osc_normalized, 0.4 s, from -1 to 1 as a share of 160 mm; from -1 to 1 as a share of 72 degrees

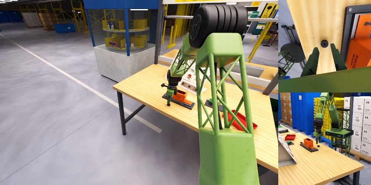R 807 256 43, 1 0 -100, 99 -12 1, 36. Base. Camera 22 226 666, 76 29 -58, 35 -94 0

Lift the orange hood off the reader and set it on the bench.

[0.098, -0.073, 0.442, -0.002, 0.005, -0.021, -0.36, 0.000, 0.000, 0.000]
